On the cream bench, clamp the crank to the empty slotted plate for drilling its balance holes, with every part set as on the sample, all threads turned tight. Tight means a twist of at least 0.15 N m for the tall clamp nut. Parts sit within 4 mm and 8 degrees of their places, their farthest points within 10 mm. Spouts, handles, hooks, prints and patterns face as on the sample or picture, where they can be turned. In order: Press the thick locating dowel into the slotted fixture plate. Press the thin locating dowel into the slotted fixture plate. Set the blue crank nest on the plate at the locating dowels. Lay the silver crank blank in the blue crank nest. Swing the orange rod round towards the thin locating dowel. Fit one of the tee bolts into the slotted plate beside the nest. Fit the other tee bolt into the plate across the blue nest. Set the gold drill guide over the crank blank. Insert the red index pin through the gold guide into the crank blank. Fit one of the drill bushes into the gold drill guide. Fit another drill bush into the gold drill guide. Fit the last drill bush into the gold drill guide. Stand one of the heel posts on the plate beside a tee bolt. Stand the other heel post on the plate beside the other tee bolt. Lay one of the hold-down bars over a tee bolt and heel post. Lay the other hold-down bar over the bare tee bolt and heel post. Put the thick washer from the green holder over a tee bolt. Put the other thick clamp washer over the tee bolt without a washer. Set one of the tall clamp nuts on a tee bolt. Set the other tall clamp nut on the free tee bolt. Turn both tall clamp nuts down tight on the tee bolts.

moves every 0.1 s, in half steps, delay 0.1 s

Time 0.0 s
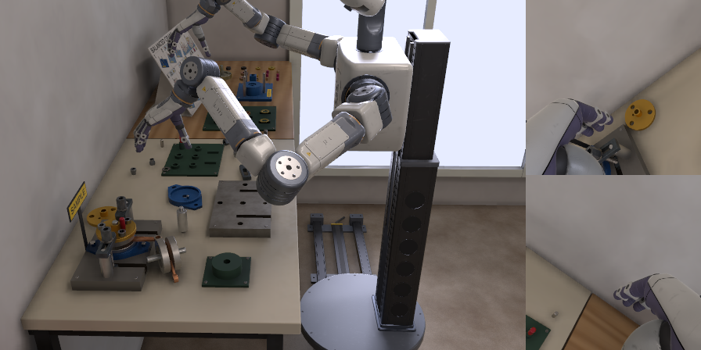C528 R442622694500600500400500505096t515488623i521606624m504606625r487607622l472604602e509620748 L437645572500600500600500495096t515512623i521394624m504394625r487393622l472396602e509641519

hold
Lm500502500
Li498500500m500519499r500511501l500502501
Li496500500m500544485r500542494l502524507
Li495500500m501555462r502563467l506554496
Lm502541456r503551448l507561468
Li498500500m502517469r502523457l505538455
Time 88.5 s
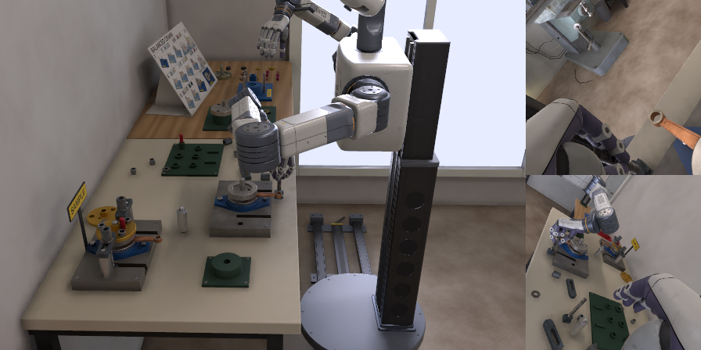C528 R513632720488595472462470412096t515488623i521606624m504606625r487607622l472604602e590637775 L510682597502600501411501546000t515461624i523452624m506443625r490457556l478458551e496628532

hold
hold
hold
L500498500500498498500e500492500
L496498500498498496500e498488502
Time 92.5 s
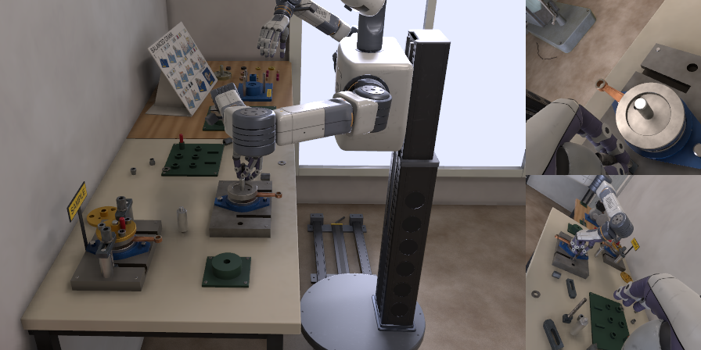C528 R513632720488595472462470412096t515488623i521606624m504606625r487607622l472604602e590637775 L485682598478598500413480546000t515461624i523453624m506440626r490457556l478458551e494621536

Lt500495498i500501499m500505498
Lt500500499i500501500m500501500
Lt500502500i500498500m500498500
L498498500t500504500i500496500m500496500
L500496500t500511500i500485500m500490499r500501502l500501501
L500490500t500522500i500465500m500478498r500500504l501503503
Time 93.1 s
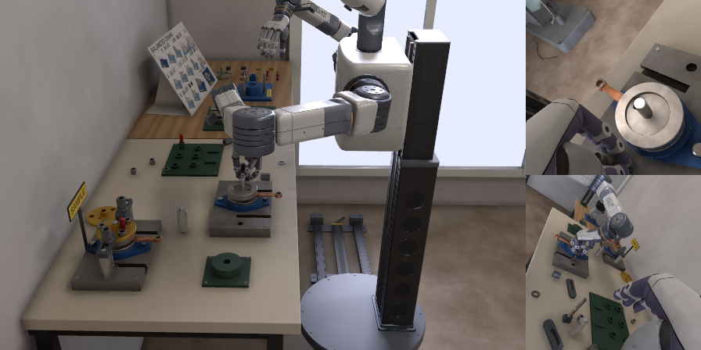C528 R513632720488595472462470412096t515488623i521606624m504606625r487607622l472604602e590637775 L485682598477597500413480546006t515464624i523450624m506437626r490457556l478458551e494620536

L502476500t500523500m500476498r500501504l500501504e502472502
L502460500i500480500m500487499r500502507l500501503e504454504
L502450504t500508500i500495500m500498500l501501505e504456506
L501448512500498498500i501500501r500501504e502466506
L500456534500494496500r500500502l501500504e488476529
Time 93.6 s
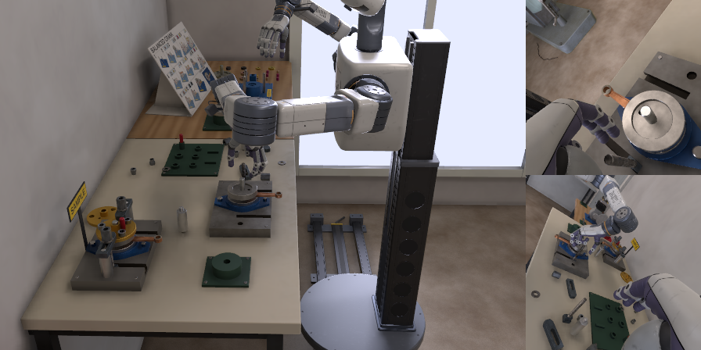C528 R513632720488595472462470412096t515488623i521606624m504606625r487607622l472604602e590637775 L485672599478597500413480545058t515489624i523417625m506416625r490460565l479461558e495612537

L502468562500488494500l500500502e474484552
L504482594501482492500e463492580
L504492619501476490500e459498598
L506496627503474488500e463504604
L506496627503476488500e471506602
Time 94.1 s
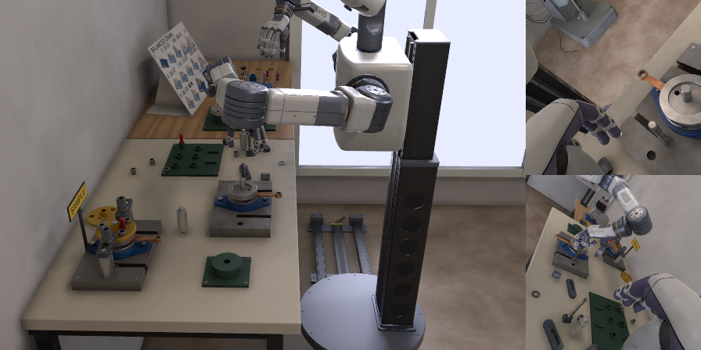C528 R513632720488595472462470412096t515488623i521606624m504606625r487607622l472604602e590637775 L486667619484599497406486532058t515489624i524417625m506417625r490460566l479461559e486610557

L506496625505476490500e477510603
L508496627505474490500e483514605
L506496627505474490500
L506498623505476490500
L505502609507478490500
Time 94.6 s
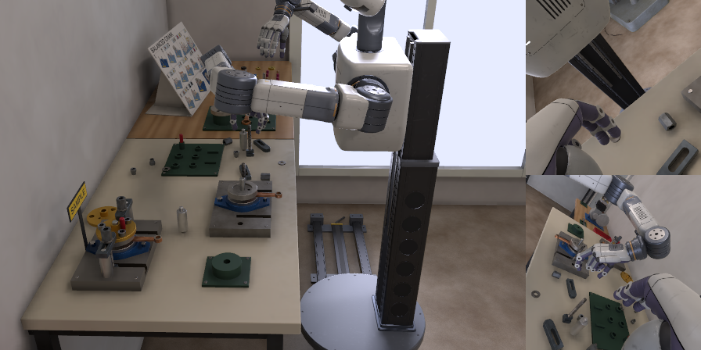C528 R513632720488595472462470412096t515488623i521606624m504606625r487607622l472604602e590637775 L488666652495600497401495510058t515489624i524417625m506417625r490460566l479461560e482614584

L504508588507482492500
L502510556504488496500
L500510526
L497506508502498500500
hold
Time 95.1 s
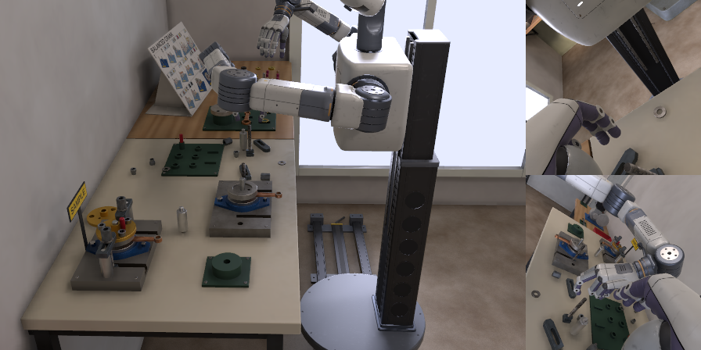C528 R513632720488595472462470412096t515488623i521606624m504606625r487607622l472604602e590637775 L489668668499600500400499499058t515489624i524417625m506417625r490460566l479461560e483618594

L500502500
hold
hold
L500512498t500494500i500505500m500504500
L500526498498500500500
L500542498i500505500m500504500e498534500
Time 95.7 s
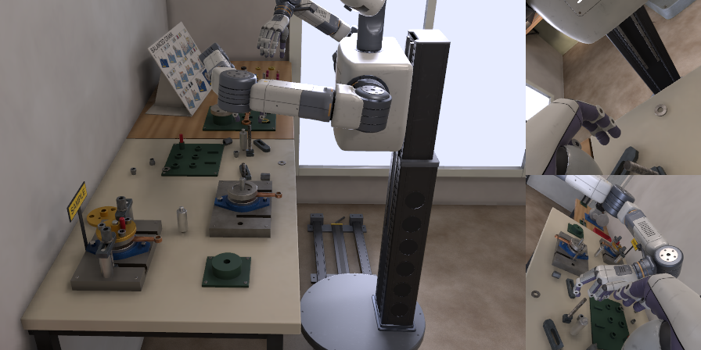C528 R513632720488595472462470412096t515488623i521606624m504606625r487607622l472604602e590637775 L489670668500600500400500498053t515487624i524420625m506419625r490460566l479461560e483620594

L500552500t500496500i500505500m500504500e498544500
L500556500t500496500i500505500m500504500e498540500
L500552500i500505500m501504500
L500536500t500497500i500505500m501504500
L500522500t500497500i500505500m500504500
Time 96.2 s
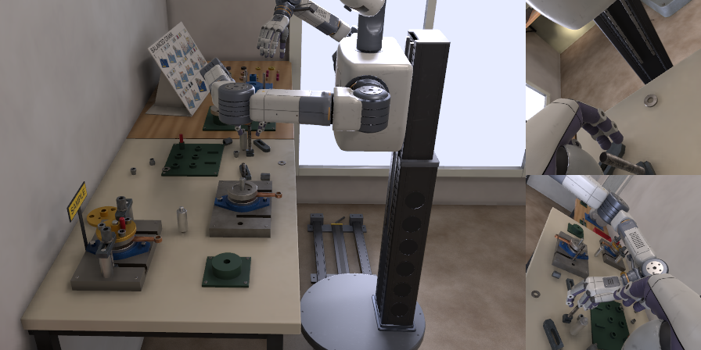C528 R513632720488595472462470412096t515488623i521606624m504606625r487607622l472604602e590637775 L489683668500600499400500498040t515481624i524427625m506425625r490460566l479461560e483628594

Lt500497500i500505500m500504500
Lt500496500i500505500m500504500
Lt500496500i500505500m500504500
Lt500496500i500505500m500504500
Lt500496500i500506500m500504500
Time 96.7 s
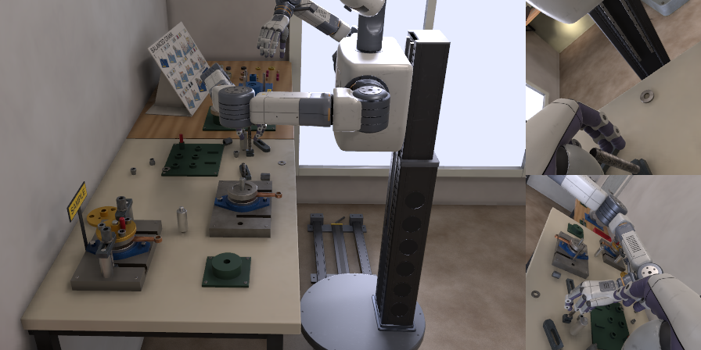C528 R513632720488595472462470412096t515488623i521606624m504606625r487607622l472604602e590637775 L489684668500600499400500498028t515476624i524435626m506431625r490460566l479461560e483629594

Lt500496500i500506500m500504501
Lt499496500i500506500m500504501
Lt499496500i500506500m500505500
Lt500496500i500506500m500506500
Lt500496500i499506500m500506500
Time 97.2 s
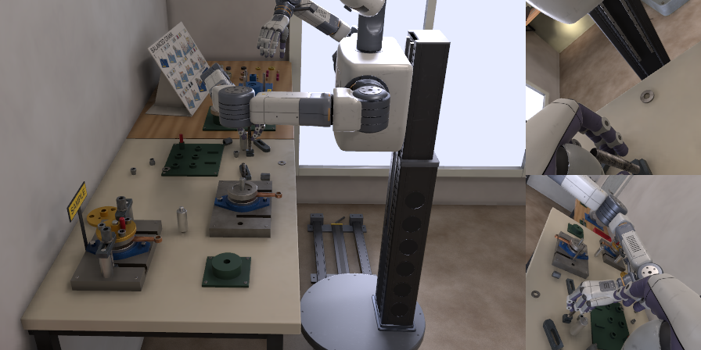C528 R513632720488595472462470412096t515488623i521606624m504606625r487607622l472604602e590637775 L489684668500600499400500498014t515470624i524444626m506438625r490460566l479461560e483629594

Lt500496500m500505500
Lt500496500m500506499
Lt500495500i500502499m500506500
Lt500499500i500503499m500501500
Lt500494498i499504498m500502498l500500499
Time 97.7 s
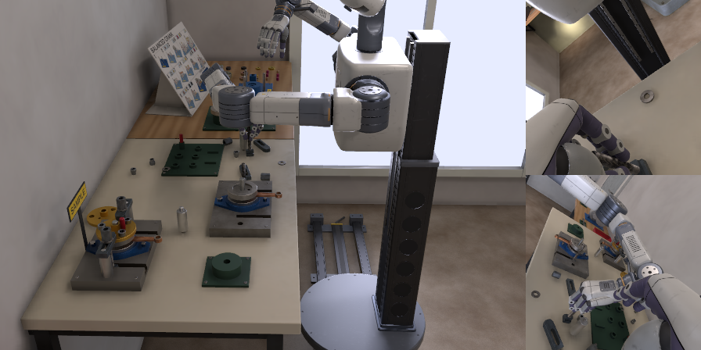C528 R513632720488595472462470412096t515488623i521606624m504606625r487607622l472604602e590637775 L489684668500600499400500498004t515465625i524449626m507445626r490460566l479461560e483629594

Lt501490496i498506498m499504497r500500497l500500497
Lt501487496i498506498m499506497l501500497
Lm499507497r500500497
Li499505498r500500497l501499497
L500498500i499505498m500508496
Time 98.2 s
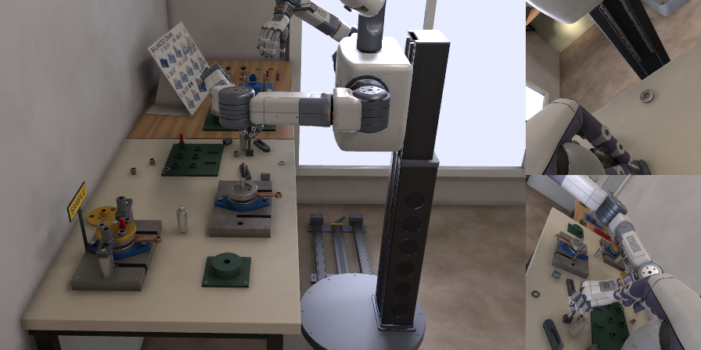C528 R513632720488595472462470412096t515488623i521606624m504606625r487607622l472604602e590637775 L489684668500600499400500498000t515463624i523452625m506444625r490460562l479461556e483629594

L500494500m500509496r500500497
L502478498t500493498i500501500m500507497r500500497l500500498
L502458494l500500498
L503438484i500501500r499499497e497468484
L504424472l500499499e496458472
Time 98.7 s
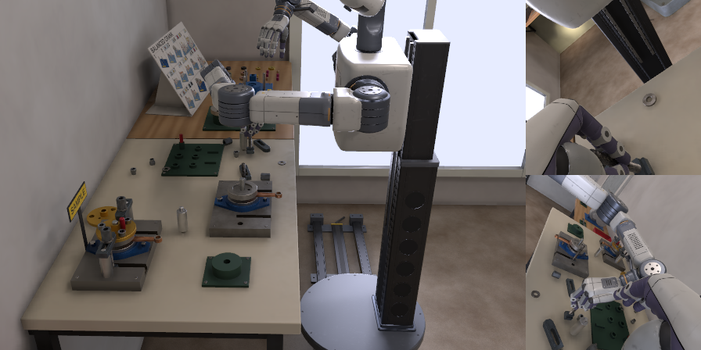C528 R513632720488595472462470412096t515488623i521606624m504606625r487607622l472604602e590637775 L490678667500600499400500498000t515463624i523453625m506444626r491460558l479460553e482625593

Re502498500 L509428453t500491497i499502499m500508496l500499499e495458450
L515448429t500489496m500509496r500499499e497470426
L518472409t500488496l500499499e500484406
L519486397t501488496r500498499e505492394
L521496389500502498500e511500389
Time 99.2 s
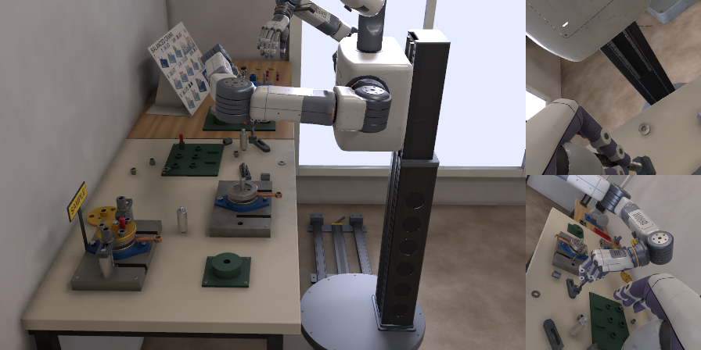C528 R513632720488595472462470413096t515488623i521606624m504606625r487607622l472604602e590637775 L493665651499600500400499498000t514463624i523455624m507444626r490458556l478459551e482618572

L522500387e519502389
L521500389i500499500e525506393
L522500387e533506394
L523500389e541506396
L524502385498502500500e551502393
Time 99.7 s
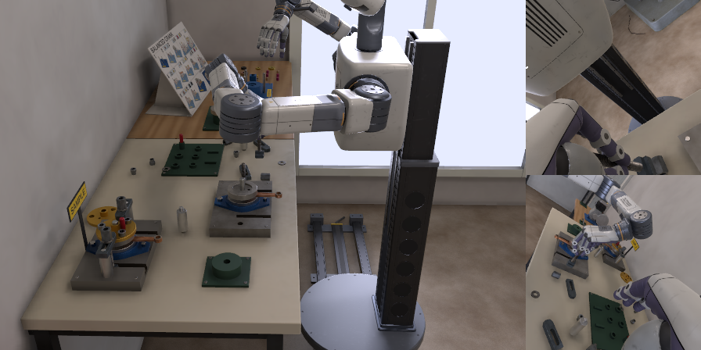C528 R513632720488595472462470412096t515488623i521606624m504606625r487607622l472604602e590637775 L499665619500600500400500499000t514463624i523455624m507444626r490457556l478458551e489620544

L522500387e559500396
L522500387e567502400
L521498389t502488496i501499501m498510495
L522498387500502500500
L521500389
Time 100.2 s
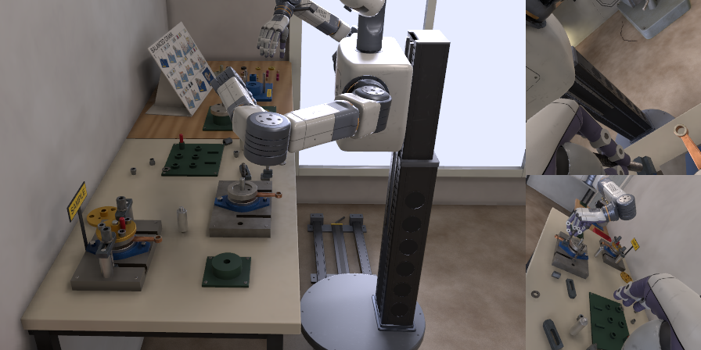C528 R513632720488595472462470413096t515488623i521606624m504606625r487607622l472604602e590637775 L504665593499600500400499500000t515462624i523453625m506444626r490457556l478458551e507621519

L521504389e591510426
L519516401t500490496i498506497e586506440
L518536415
L512558439
L507572460
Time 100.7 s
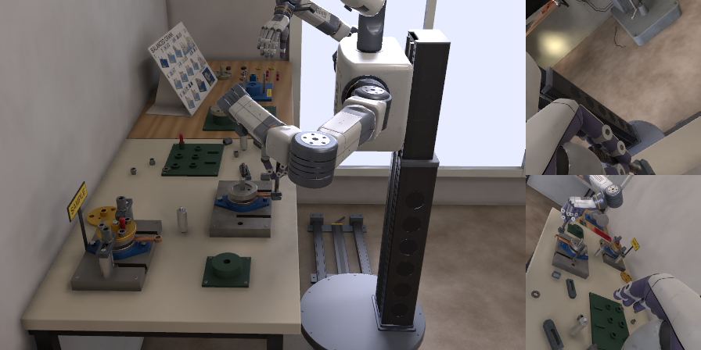C528 R513632720488595472462470412096t515488623i521606624m504606625r487607622l472604602e590637775 L509670567499600501400499501000t516462624i524454624m505445625r490457556l478458551e528625504

L503568478498502500500
L503546490t499489497i498504499
L500522496
L500508500
hold
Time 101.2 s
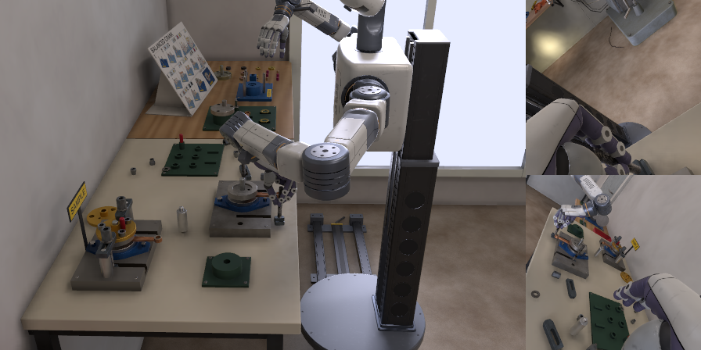C528 R513632720488595472462470412096t515488623i521606624m504606625r487607622l472604602e590637775 L510683563499600500400499502000t516462624i524454624m505446625r490457556l478458551e531628502

hold
hold
L498498500502502500500t498489496
L494498500504508498500
L490496501506512498500
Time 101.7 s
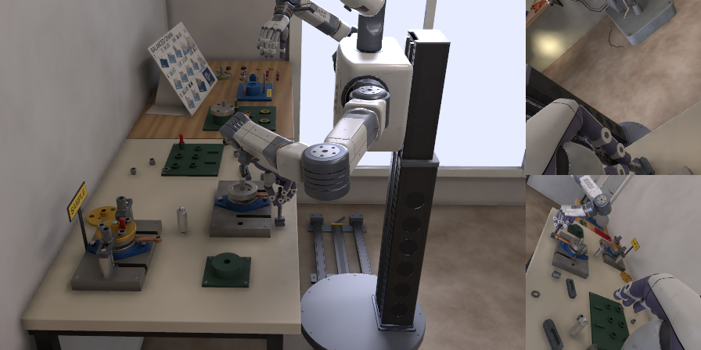C528 R513632720488595472462470412096t515488623i521606624m504606625r487607622l472604602e590637775 L509683563499600501400499503000t515462624i524454624m505445625r490457556l478458551e531628503

L490496501506514498500
L490498501504512500500
L490500499
L490500499
L490498501
